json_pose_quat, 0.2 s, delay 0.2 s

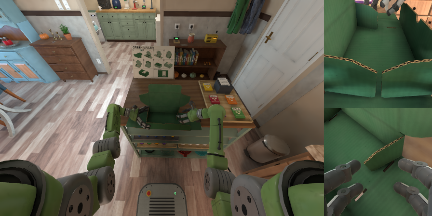R 551 -140 961, 42 54 -72, 69 -71 -13, 49, tips 18 -30 146, 18 35 147, -18 30 147, -18 -30 146. L 560 83 931, -3 -95 -31, -100 4 0, 126, tips 18 81 139, 18 -80 141, -18 -79 142, -18 82 140. Base. Head 0 50. Camera 109 0 1579, 64 0 -77, 0 -100 0
{"right": {"position": [0.551, -0.140, 0.961], "rotation": [0.195, -0.870, -0.323, -0.316], "gripper": 0.049, "thumb": [0.018, -0.030, 0.146], "index": [0.018, 0.035, 0.147], "middle": [-0.018, 0.030, 0.147], "ring": [-0.018, -0.030, 0.146]}, "left": {"position": [0.560, 0.083, 0.931], "rotation": [0.425, 0.562, -0.581, 0.408], "gripper": 0.126, "thumb": [0.018, 0.081, 0.139], "index": [0.018, -0.080, 0.141], "middle": [-0.018, -0.079, 0.142], "ring": [-0.018, 0.082, 0.140]}, "base": [0.000, 0.000, 0.000], "head": [0.001, 0.874]}

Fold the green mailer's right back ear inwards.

{"right": {"position": [0.549, -0.163, 0.963], "rotation": [0.280, -0.901, -0.215, -0.252], "gripper": 0.044, "index": [0.018, 0.030, 0.146], "middle": [-0.018, 0.030, 0.146], "ring": [-0.018, -0.031, 0.146]}, "left": {"position": [0.561, 0.084, 0.928], "rotation": [0.419, 0.563, -0.582, 0.410], "thumb": [0.018, 0.078, 0.141], "index": [0.018, -0.069, 0.147], "middle": [-0.018, -0.061, 0.148], "ring": [-0.018, 0.050, 0.150]}, "head": [0.003, 0.874]}
